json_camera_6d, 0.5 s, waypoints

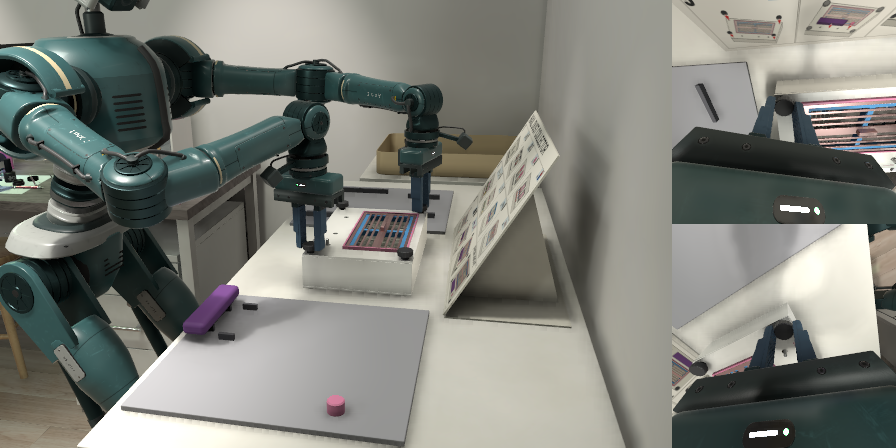R -44 30 1090, 2 95 32, -89 -13 45, 25. L 173 -41 1291, 2 95 31, -50 28 -82, 25. Base. Camera 462, -2 -95 -32
{"right": {"position": [-0.044, 0.030, 1.090], "rotation": [-0.464, 0.293, -0.836, -0.886, -0.132, 0.445], "gripper": 0.025}, "left": {"position": [0.173, -0.041, 1.291], "rotation": [0.868, 0.137, -0.477, -0.495, 0.283, -0.821], "gripper": 0.025}, "base": [0.000, 0.000, 0.000]}

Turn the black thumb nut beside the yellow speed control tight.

{"right": {"position": [-0.044, 0.029, 1.090], "rotation": [-0.401, 0.303, -0.865, -0.916, -0.111, 0.386], "gripper": 0.040}, "left": {"position": [0.173, -0.042, 1.291], "rotation": [0.899, 0.119, -0.421, -0.437, 0.298, -0.848], "gripper": 0.040}, "base": [0.000, 0.000, 0.000]}
